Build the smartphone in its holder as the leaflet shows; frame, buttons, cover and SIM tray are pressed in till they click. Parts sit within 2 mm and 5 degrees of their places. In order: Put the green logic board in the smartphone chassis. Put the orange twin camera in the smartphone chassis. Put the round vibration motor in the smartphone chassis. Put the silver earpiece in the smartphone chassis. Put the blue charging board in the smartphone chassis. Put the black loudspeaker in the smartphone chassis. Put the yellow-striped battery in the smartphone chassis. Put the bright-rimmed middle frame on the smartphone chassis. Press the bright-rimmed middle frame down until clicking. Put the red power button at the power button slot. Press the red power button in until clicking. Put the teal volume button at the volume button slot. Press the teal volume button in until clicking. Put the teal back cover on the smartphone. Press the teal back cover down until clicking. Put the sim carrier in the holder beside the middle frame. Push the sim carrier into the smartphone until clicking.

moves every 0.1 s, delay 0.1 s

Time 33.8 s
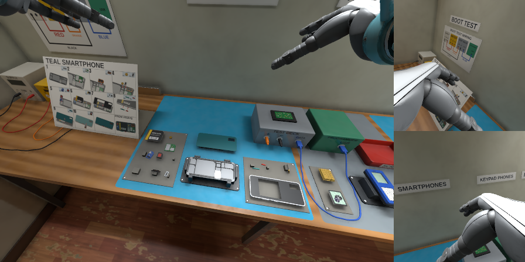C547 R547527330454562564567477571096t515488623i521606624m504606625e616537273 L450518336548556567582497443096t515512623i521394624m504394625e382517273 E504546

hold
R500497499e497503503 L500497499e501503504
R500490499e492506506 L500490498e504505509
R500482499501500500500e487505507 L500482498e506502512
R500475498e484501507 L500475499501500500500e509499512
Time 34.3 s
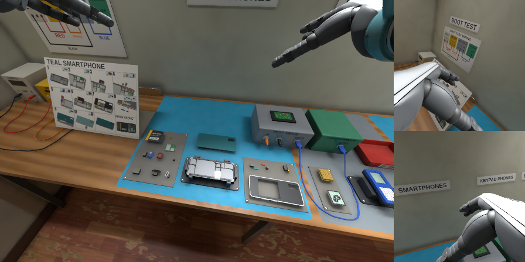C547 R547526331454562564567477571096t515488623i521606624m504606625e615540276 L450517336548556567582497443096t515512623i521394624m504394625e383520275 E504546

R500474498e484497506 L500474499e510496510
R500478500e487495503 L500479500e508494507
R500482501e489494500 L500482501e507493505
R500482501e489494499 L500481501e508493505
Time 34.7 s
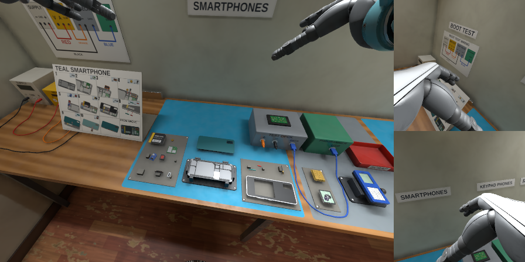C547 R547525334454561564567476571096t515488623i521606624m504606625e609548282 L450515340549556567582497443096t515512623i521394624m504394625e387527283 E504546

R500480501e487494500 L500479501e510493506
R499481501e485495501 L500481501e511495507
R500485502e484499501 L500485502e512499507
R500492502499500500500e484506500 L500492502499500500500e512506508
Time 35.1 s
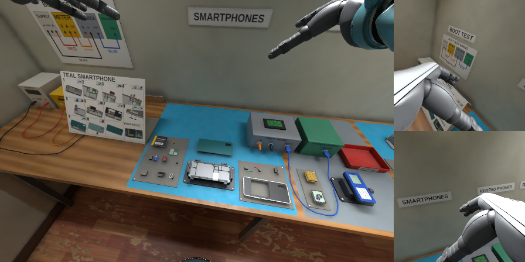C547 R547526338454561564567476571096t515488623i521606624m504606625e604555285 L450516344549556567582497443096t515512623i521394624m504394625e391534289 E504546

Re487508501 L501499502e510509507
Le506506504
hold
hold
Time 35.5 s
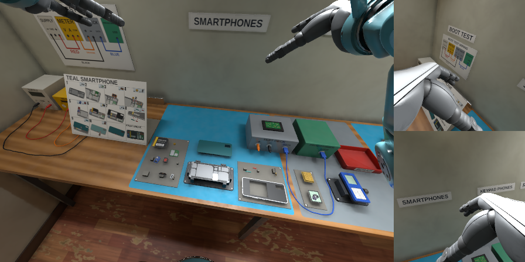C547 R547528340454562563567477571096t515488623i521606624m504606625e599561287 L450519346549556567582497443096t515512623i521394624m504394625e395540293 E504546

hold
B504501496
B515503486
B527505476
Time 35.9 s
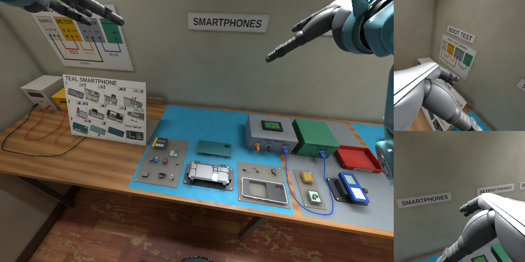C547 R547528340454562564567477571096t515488623i521606624m504606625e599561287 L450518346549556567582497443096t515512623i521394624m504394625e395540293 E504546

B530505473
B522504480
L500498497
R500497495
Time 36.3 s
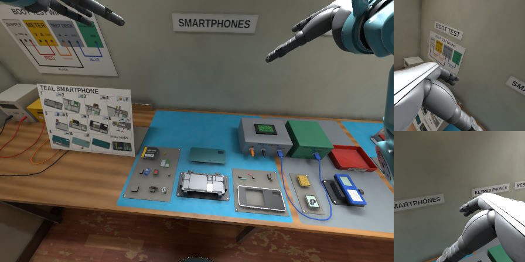C547 R547528340454562563567477571096t515488623i521606624m504606625e599560285 L450519346549557567582497443096t515512623i521394624m504394625e395540291 E504546

hold
hold
hold
hold
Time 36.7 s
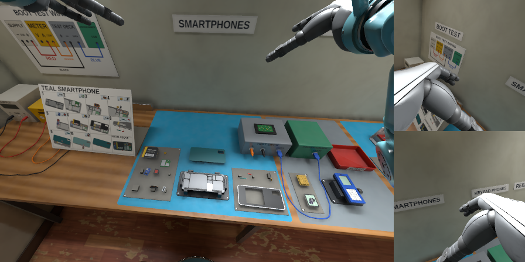C547 R547528340454562564567477571096t515488623i521606624m504606625e599561287 L450518346549556567582497443096t515512623i521394624m504394625e395540293 E504546

hold
R500500500 L500500500 E498506
E491523
E484542
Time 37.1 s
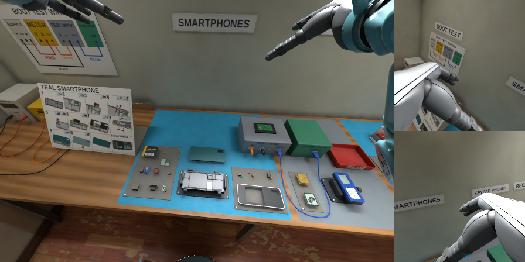C547 R547528340453562563566477571096t515488623i521606624m504606625e599560287 L450518346548556567582497443096t515512623i521394624m504394625e395540293 E504547

E482548
E487536
hold
hold
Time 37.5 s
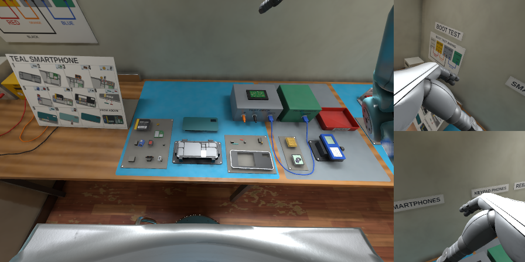C557 R540525345450562560562477575096t515488623i521606624m504606625e595557295 L443515344544556570586497449096t515512623i521394624m504394625e391536288 E501557

hold
hold
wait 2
R501514503499496497500 L500508503499503503500e493501494
R502529507498492493500 L501517506498507506500e490505491
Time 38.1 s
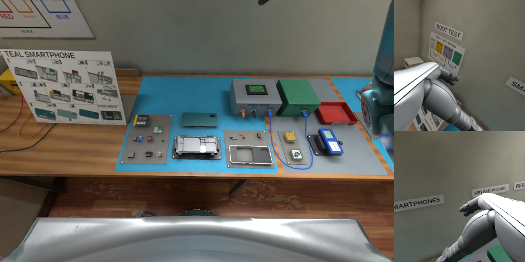C558 R539524346449562560561477576096t515488623i521606624m504606625e595557296 L442514344543556570586497449096t515512623i521394624m504394625e390536288 E500558

R505543509497490490500 L501525509497511509500e489511489
R507551509497488488500 L501531510496513512500e487514487
R509555506498487487500 L500533509496514513500
R511556502499488487500 L500533507497514512500
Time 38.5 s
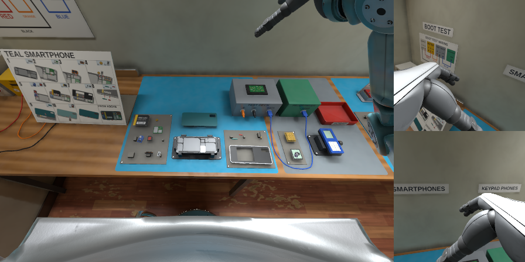C558 R541541349451571550546472584096t515488623i521606624m504606625e603566288 L442525347545565562578505438096t515512623i521394624m504394625e386540283 E500558

R513555499500489487500 L500533506498514512500
R514554497501490486500 L499533505498514513500
R516553493501490486500e526503462 L498533503498514513500
R518552490501491485500e525498462 L498533502499514513500
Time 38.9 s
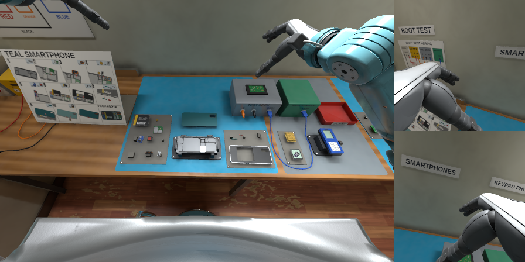C558 R546565348458580543525465590096t515488623i521606624m504606625e614574272 L442539349543575549561516423096t515512623i521394624m504394625e381545277 E500558

R520551487502491484500e523495463 L498533501500514513500
R520550484502491484500 L497533500500514513500
R522548481502492483500 L497532498500514513500
R522545479502492483500 L497531497500514513500
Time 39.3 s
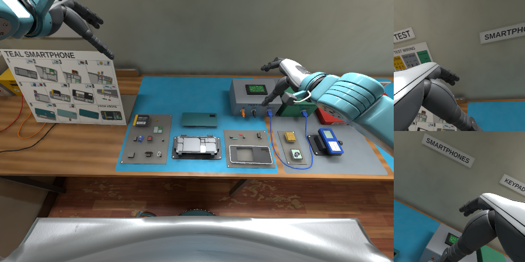C558 R555587343472587540504459591096t515488623i521606624m504606625e624572256 L441554350537584540540525412096t515512623i521394624m504394625e377549270 E500558

R522542477502492482500 L497531496501514513500
R523539476502492482500 L496530495501514512500
R522535474502492482500 L496529494502513512500
R521531474502492483500 L496529493502513513500
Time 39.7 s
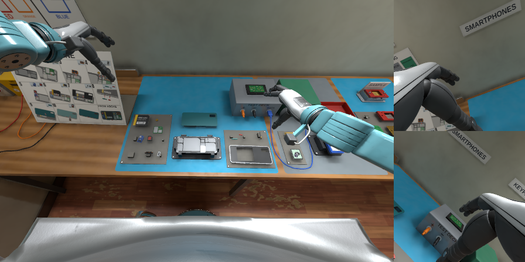C558 R566606333490591541482458589096t515488623i521606624m504606625e630566244 L439567348528590534515531406096t515512623i521394624m504394625e374551263 E500558

R517524478502494486500 L497529492502514513500
R512516485501495490500 L497528492503514513500
R506508492500497495500 L496526491503514512500
L496526490503514512500
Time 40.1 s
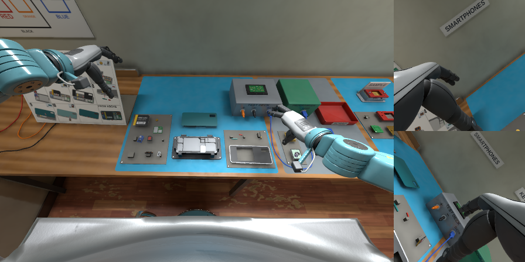C558 R573616324505590544465460585096t515488623i521606624m504606625e633560238 L437579345517593533490535407096t515512623i521394624m504394625e371551258 E500558

L497525489504514512500
L497524488504514512500
L497523488504514512500
L497523488505514512500
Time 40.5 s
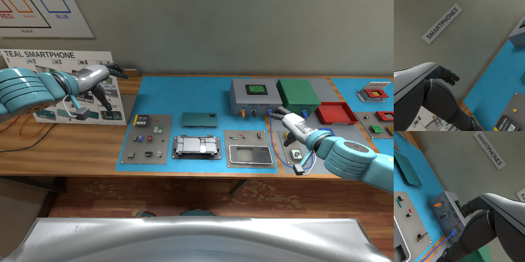C558 R574617324506590544464461585096t515488623i521606624m504606625e633559237 L436590340508593536464536414096t515512623i521394624m504394625e369551252 E500558

L498522487505514512500
L498523487505513511500
L499533489503510508500
L500542493502507505500
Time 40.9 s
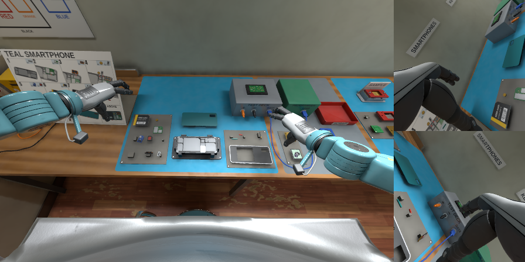C558 R574617324506590543464461585096t515488623i521606624m504606625e633559237 L434600335499591542442533426096t515512623i521394624m504394625e368550248 E500558

L500538497e504513503
L500527499500501501500e504510504
L500515500e502506502
L501508500500500500500
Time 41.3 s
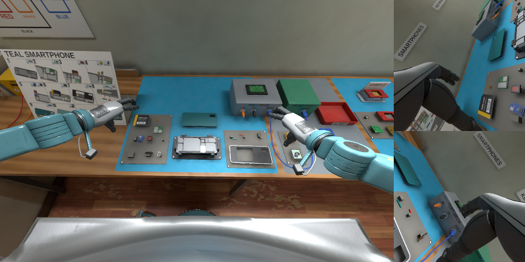C558 R574617324506590543464461585096t515488623i521606624m504606625e633559237 L434615333497590544436532430096t515512623i521394624m504394625e369555248 E500558

hold
hold
hold
Lm500501500
Li498500500m500515500
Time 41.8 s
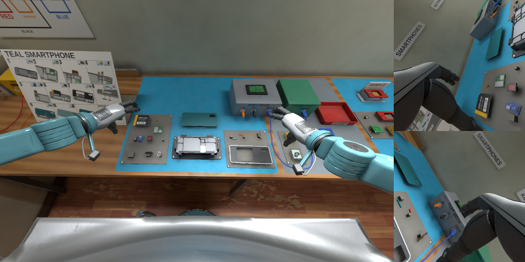C558 R574617324506590543464461585096t515488623i521606624m504606625e633559237 L434617333497590544436532431096t515512623i521394624m504394625e370557249 E500558

Li496500500m500547485
Li495500500m501555465
Lm502541454
Li498500500m502517465
